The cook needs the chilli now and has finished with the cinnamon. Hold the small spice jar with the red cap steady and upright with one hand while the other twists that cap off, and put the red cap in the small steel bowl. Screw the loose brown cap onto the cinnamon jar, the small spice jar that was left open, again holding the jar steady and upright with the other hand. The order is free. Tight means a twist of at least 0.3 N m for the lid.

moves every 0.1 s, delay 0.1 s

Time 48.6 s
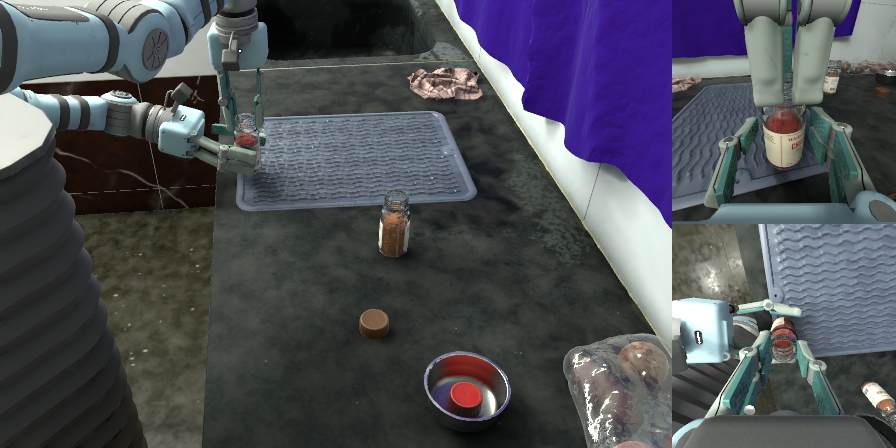C538 R463629486500600500600500498032e438575431 L464646486597521486486500401065e369605458

hold
hold
hold
R502499498
R505499496
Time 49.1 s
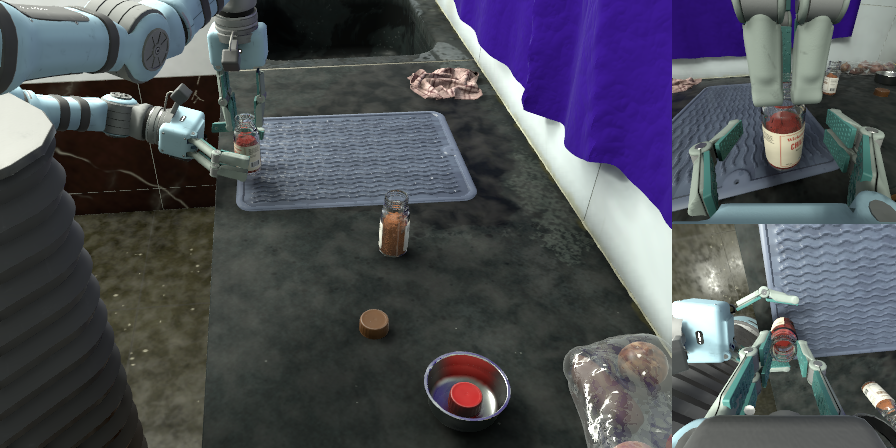C538 R463629486500600500600500498032e438575431 L464646485597521486486500401100e369605458

R514499491
R526498485
R536493479500502500500
R541485476500505500500
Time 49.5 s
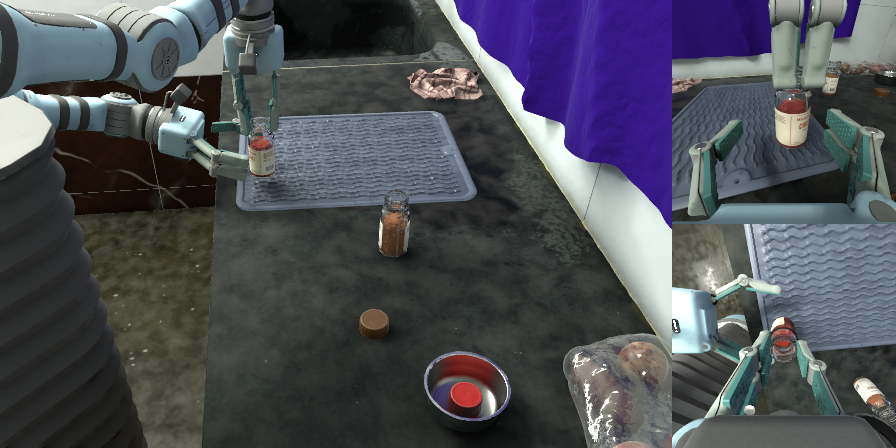C538 R471629481500600500600500498032e442577428 L464646485597521486486500401100e369605458

R542485473501509501500
R542494469501513502500
R540505465502515502500
R535511462502515502500
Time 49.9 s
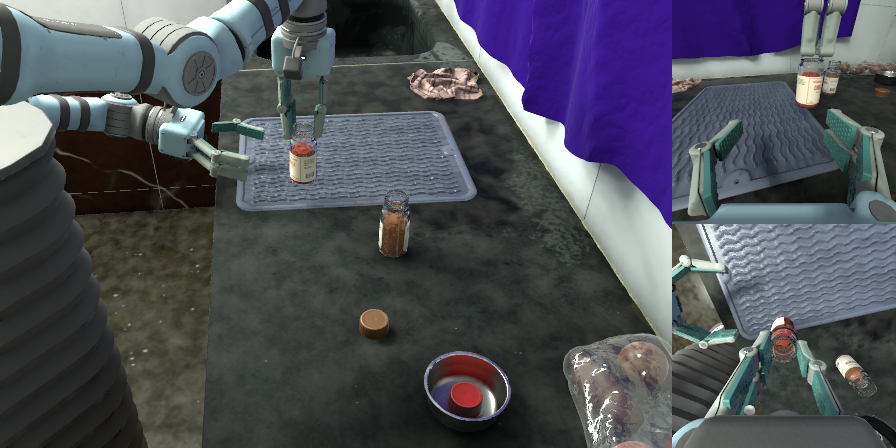C538 R489625468497600503598504482032e454578421 L464646485597521486486500401100e369605458

R531511457502514502500
R526507454501510501500
R524504450500508501500
R521501450500505501500
